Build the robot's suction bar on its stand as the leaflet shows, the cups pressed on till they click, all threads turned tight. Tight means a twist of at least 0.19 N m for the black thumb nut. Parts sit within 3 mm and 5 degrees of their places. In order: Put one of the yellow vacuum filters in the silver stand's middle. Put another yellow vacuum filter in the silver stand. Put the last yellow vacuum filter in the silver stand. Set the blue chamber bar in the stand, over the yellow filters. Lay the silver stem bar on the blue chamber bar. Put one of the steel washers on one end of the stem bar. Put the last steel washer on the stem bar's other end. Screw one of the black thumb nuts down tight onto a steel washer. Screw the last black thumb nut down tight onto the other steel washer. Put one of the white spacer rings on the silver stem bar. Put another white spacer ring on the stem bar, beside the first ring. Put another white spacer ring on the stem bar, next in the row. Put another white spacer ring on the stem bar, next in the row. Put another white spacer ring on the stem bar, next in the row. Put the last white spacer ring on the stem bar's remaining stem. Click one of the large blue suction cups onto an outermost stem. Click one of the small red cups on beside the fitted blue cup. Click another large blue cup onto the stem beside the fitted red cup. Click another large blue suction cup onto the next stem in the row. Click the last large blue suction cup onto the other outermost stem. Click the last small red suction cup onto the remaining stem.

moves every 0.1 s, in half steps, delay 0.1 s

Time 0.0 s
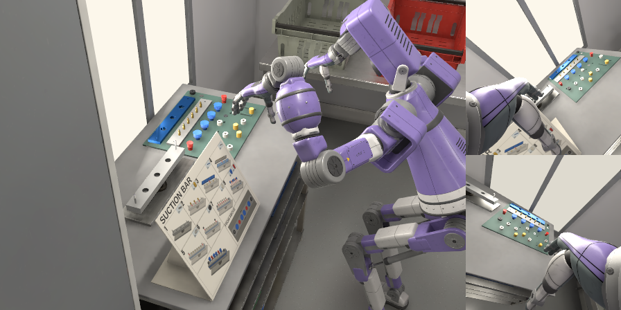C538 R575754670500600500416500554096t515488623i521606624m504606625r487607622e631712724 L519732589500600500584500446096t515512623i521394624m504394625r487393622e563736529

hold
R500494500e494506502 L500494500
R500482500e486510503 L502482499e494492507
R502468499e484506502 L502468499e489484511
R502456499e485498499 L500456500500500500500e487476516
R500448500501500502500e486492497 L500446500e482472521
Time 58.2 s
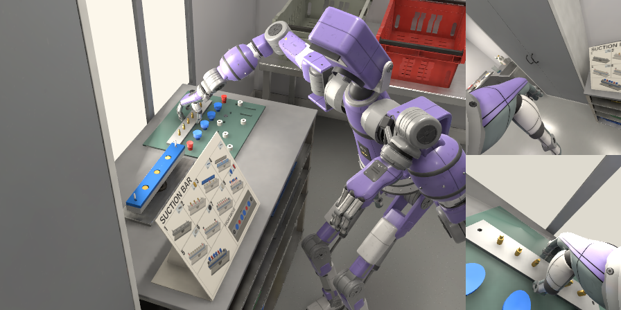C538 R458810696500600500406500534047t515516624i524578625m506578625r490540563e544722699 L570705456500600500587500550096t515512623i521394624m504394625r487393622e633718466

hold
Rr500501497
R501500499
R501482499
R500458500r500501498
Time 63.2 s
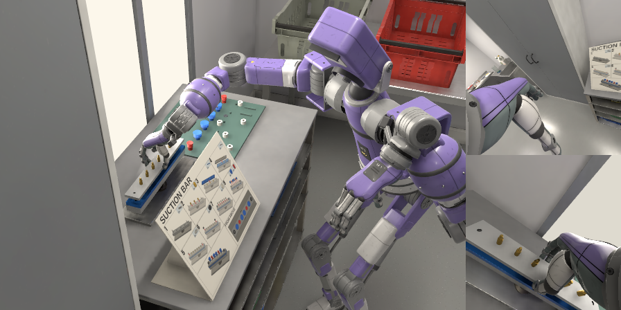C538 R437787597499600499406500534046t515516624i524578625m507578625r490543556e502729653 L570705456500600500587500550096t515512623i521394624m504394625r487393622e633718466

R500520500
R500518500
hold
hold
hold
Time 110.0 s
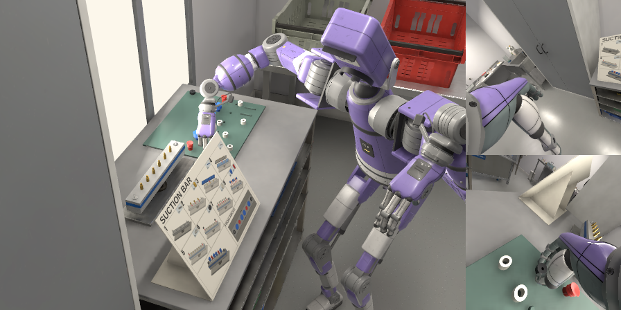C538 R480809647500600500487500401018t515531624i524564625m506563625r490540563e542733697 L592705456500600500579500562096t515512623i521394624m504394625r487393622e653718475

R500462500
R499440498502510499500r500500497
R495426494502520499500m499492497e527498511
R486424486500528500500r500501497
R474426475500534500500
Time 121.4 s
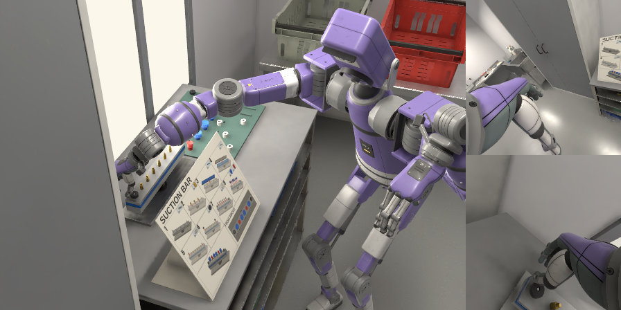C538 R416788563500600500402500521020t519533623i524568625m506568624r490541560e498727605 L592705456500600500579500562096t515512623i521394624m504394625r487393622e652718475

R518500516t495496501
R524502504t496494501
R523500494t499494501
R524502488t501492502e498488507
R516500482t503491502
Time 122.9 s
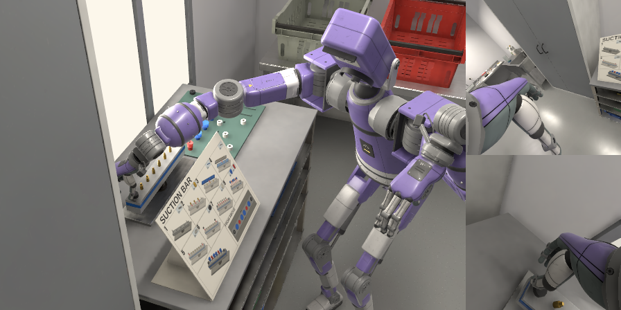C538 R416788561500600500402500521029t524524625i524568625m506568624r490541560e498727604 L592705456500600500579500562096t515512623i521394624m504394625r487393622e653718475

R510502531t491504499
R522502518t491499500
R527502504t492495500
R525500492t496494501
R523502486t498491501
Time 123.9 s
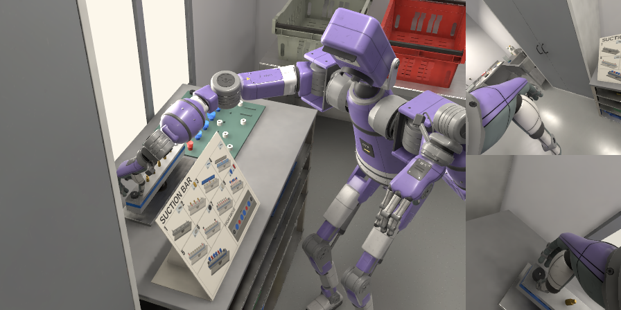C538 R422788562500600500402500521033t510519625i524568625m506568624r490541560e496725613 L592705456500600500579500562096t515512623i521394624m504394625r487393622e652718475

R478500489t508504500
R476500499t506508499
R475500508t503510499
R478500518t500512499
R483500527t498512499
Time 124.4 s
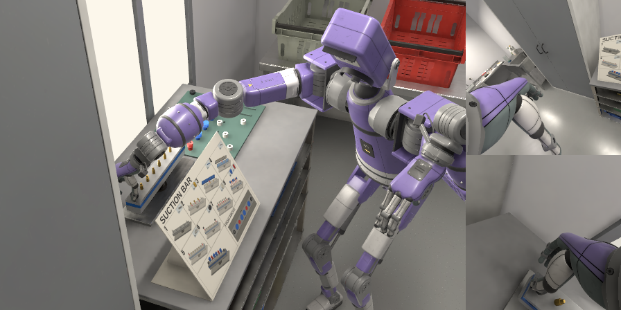C538 R417788560500600500402500521034t521519625i524568625m506568624r490541560e498727604 L592705456500600500579500562096t515512623i521394624m504394625r487393622e653718475

R496500532t495510499
R510502531t492505499e487484550
R521502519t491500500
R526502507t492496501
R526502494t495494501
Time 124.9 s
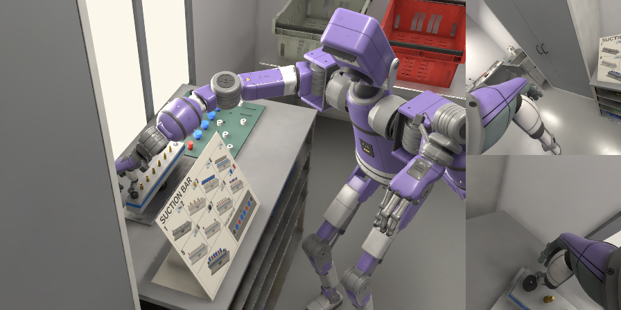C538 R418788566499600500402499521018t516535622i524568625m506568624r490541560e496725612 L592705456500600500579500562096t515512623i521394624m504394625r487393622e652718475

R522502489t497490502
R515502490t500488502
Rt503489502
R503500495t505491501
Rt506495501
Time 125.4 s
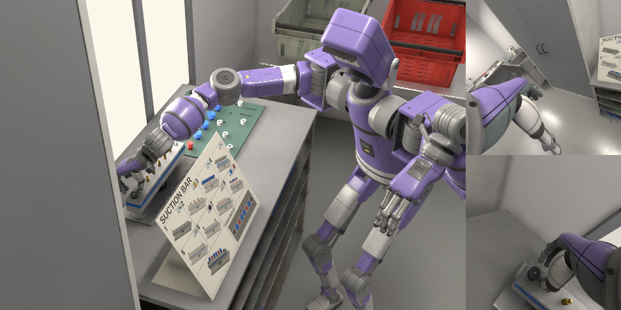C538 R422788565500600500402500521029t510524624i524568625m506568624r490541560e496724616 L592705456500600500579500562096t515512623i521394624m504394625r487393622e652718475

Rt505498500
Rt504501500
R497500500t504502500
Rt503504500
Rt503505500
Rt504506500
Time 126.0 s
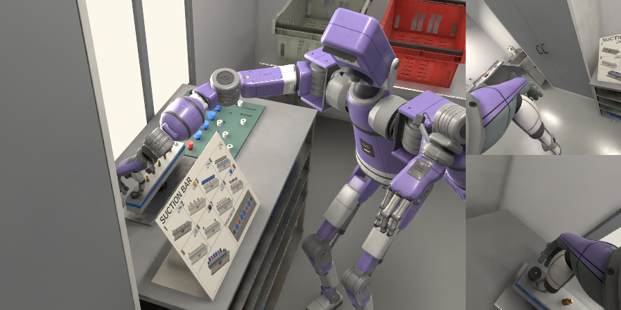C538 R422788565500600500402500521033t515520625i524568625m506568624r490541560e496724615 L592705456500600500579500562096t515512623i521394624m504394625r487393622e652718475

Rt504507499
Rt504508499
R501502494t504507499i500502501m500502501r500500502
R511504485r500499504
R518504478500490500500t504507499m501502501r500499505
R511502485500462500500i500501500
R503502497500440500500t499500500
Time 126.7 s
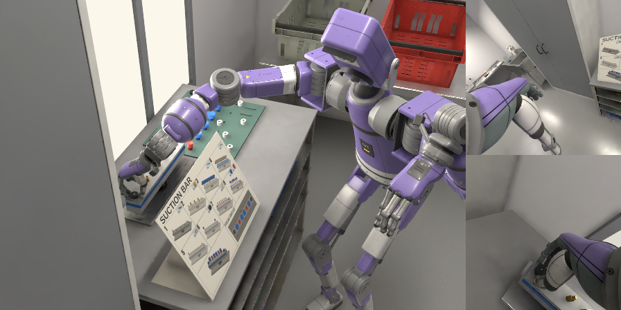C538 R425789561500600500401500514028t518527624i524570626m506570625r490540565e496724615 L592705456500600500579500562096t515512623i521394624m504394625r487393622e652718475

R500500503499432498500t497497501r500500501e497496552
R498500501499430498500
R500498500498428501500t498497500
R501502502498430501500
R498500501500428500500
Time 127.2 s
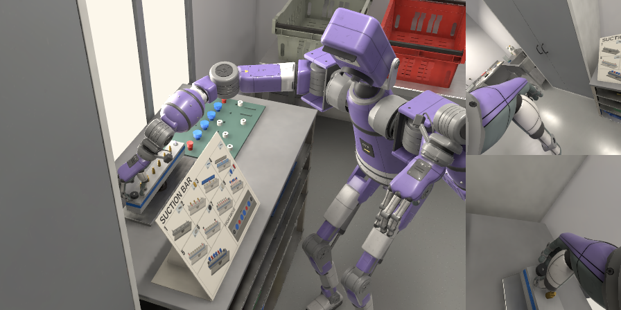C538 R425789562500600500412500453031t515524625i524570625m507570626r490540566e495724627 L592705456500600500579500562096t515512623i521394624m504394625r487393622e653718475

R498500501500428500500
R498500501499430498500
R500500500500438500500t500505500i500495500m500495500
R502502499500464500500m500494500
Rt500505500i500495500m500494500
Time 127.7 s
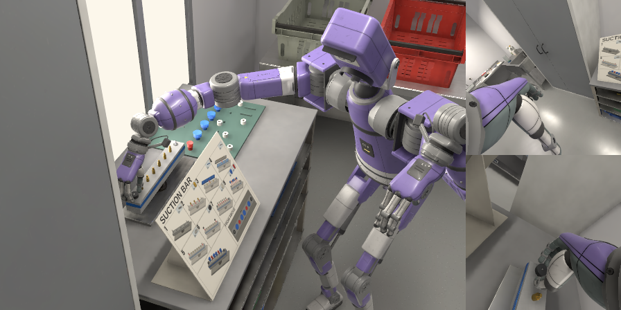C538 R425789562500600500453500412027t515525624i524568626m507567626r490540566e496731624 L592705456500600500579500562096t515512623i521394624m504394625r487393622e653718475

R500500503t500504500i500494500m500494500
Rt500504500m500497500
Rt500500499i500499500
Rt500508498i499496498m499494497r500500499
Rt501518494i498491496m499490495r500500497
Rt502525491i498487495m499486493
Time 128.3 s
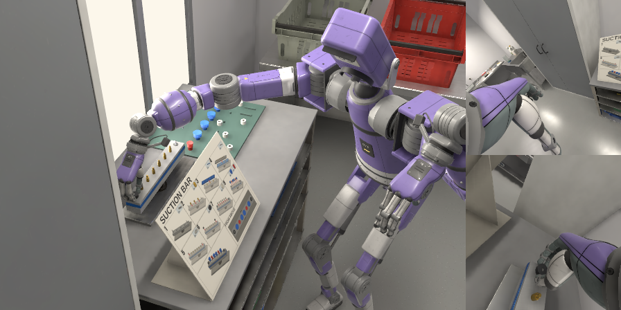C538 R425789562500600500454500411019t515529624i524563625m506563626r490540565e496731622 L592705456500600500579500562096t515512623i521394624m504394625r487393622e653718475

Rm500487494r500500497
Rt503523492i498488496r500500497
hold
R500498500r500500497
hold
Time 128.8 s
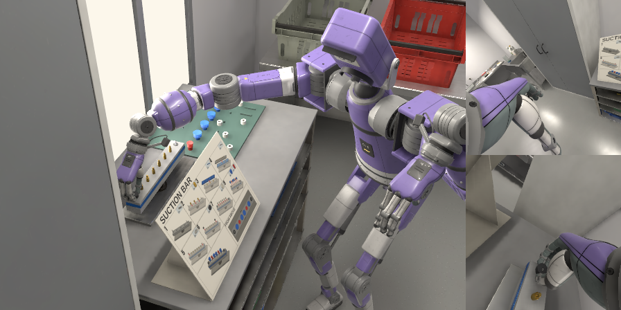C538 R425789562500600500454500411017t515531624i524563625m507562625r490540561e496732622 L592705456500600500579500562096t515512623i521394624m504394625r487393622e653718475

Rr500501497
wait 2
Rr500501499
hold
R501496502
Rr500501499
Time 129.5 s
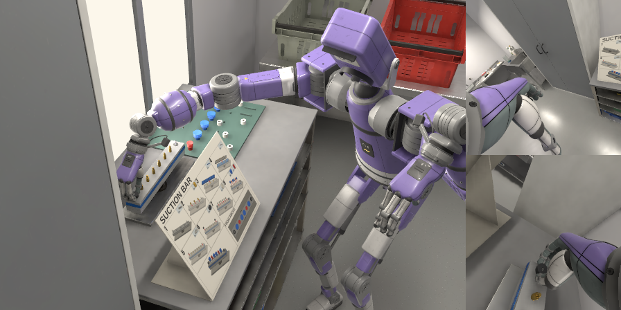C538 R425789562500600500454500411017t515531624i524563625m507562625r490542557e496731622 L592705456500600500579500562096t515512623i521394624m504394625r487393622e653718475

hold
hold
R500498500500518500500
R500498500500542500500
R501498502498554501500e495470538
R501498502498556501500
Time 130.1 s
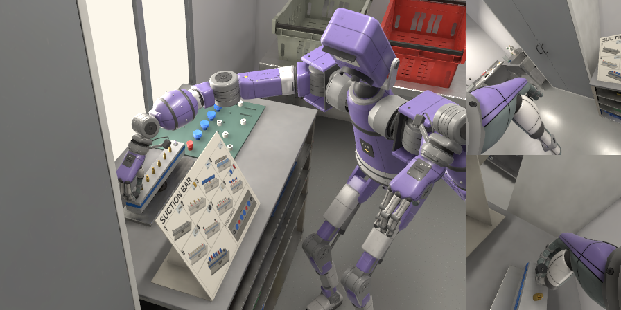C538 R425789562500600501442501418017t515531624i524563625m507562625r490543556e495730626 L592705456500600500579500562096t515512623i521394624m504394625r487393622e653718475

R500498500500556500500
R502498499500556500500
R502498499500556500500
R500498500499556498500
R500496500500556500500
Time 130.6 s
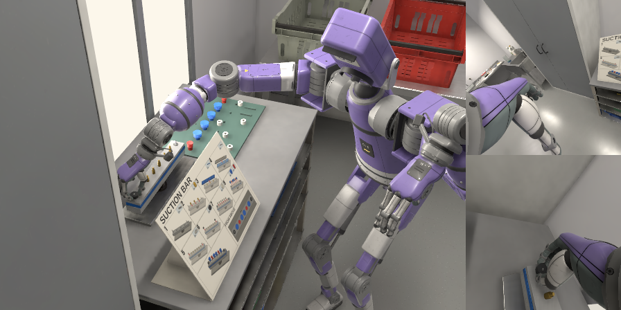C538 R425789562500600500410500457017t514531624i524563625m507562625r490543556e495724628 L592705456500600500579500562096t515512623i521394624m504394625r487393622e653718475

R500496500500556500500t505523492i497487496
R500498500500558500500e503490456
R501498502500558500500
R501498502500556500500
R500498500500556500500
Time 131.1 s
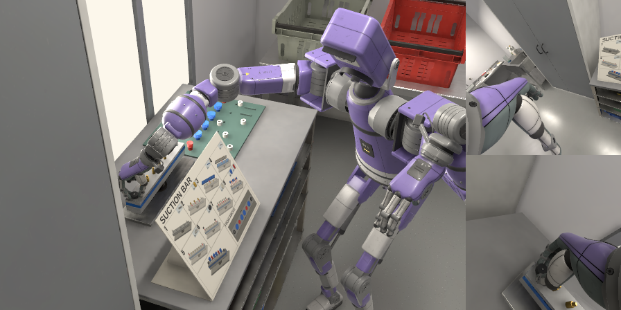C538 R425789562500600500400500508017t514531624i524562625m507562625r490543556e495722618 L592705456500600500579500562096t515512623i521394624m504394625r487393622e652718475

R500498500501556502500
R500498500503554500500
R501498502502538499500t507524491i498489496
hold
hold
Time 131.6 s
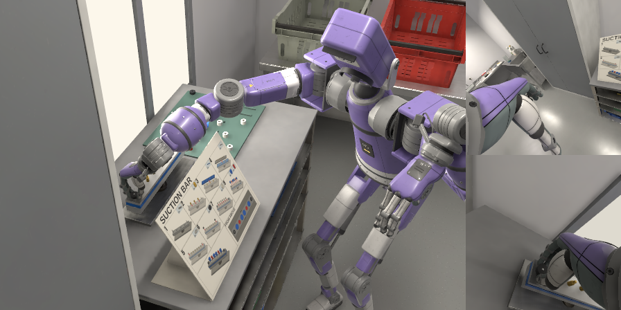C538 R425789562500600500415500552017t513530624i524562625m507562625r490543556e499726602 L592705456500600500579500562096t515512623i521394624m504394625r487393622e652718475

hold
Rt507521493i498490497m498489496
Rt503509498i499496499m499495499
R501498502500500500500t500499500i500501500m501500500
Rt500499500m501501500
Rt500499500i500501500m501502500
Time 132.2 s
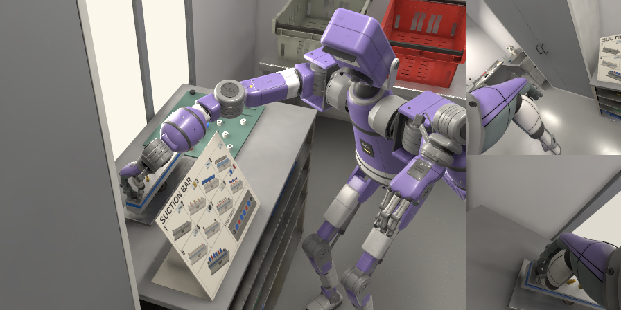C538 R425789562500600500415500553020t513529624i524563625m507563626r490543556e499726601 L592705456500600500579500562096t515512623i521394624m504394625r487393622e652718475

Rt500498500i500502500m500502500
Rt500496500i500504500m500505500
Rt501495500i500506500m499506500r500498505
Rm499505499r500497506
Rt502499500m499502499r500498507
R500500500500498500500i499501500r500500505
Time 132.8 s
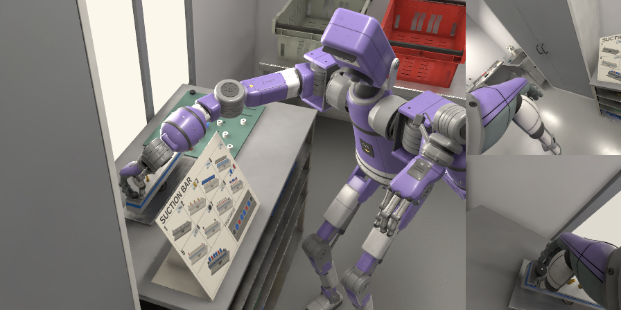C538 R425789562500600500415500553031t514523624i524570626m507570626r490541560e499726601 L592705456500600500579500562096t515512623i521394624m504394625r487393622e652718475

R499500498500468500500t501500500r500500504
R500500500500432500500e477476589
R500500503500410500500
R501500502499408498500
R500498500497410500500
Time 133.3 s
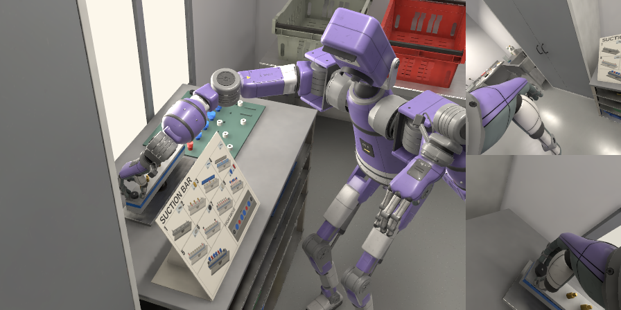C538 R425789562500600501401500514032t515523624i523570626m507570625r490540566e496723616 L592705456500600500579500562096t515512623i521394624m504394625r487393622e653718475

R500498500497410500500e497504559
R501500502499414498500
R498500501500422500500
R498500501498426501500
R498500501497428500500
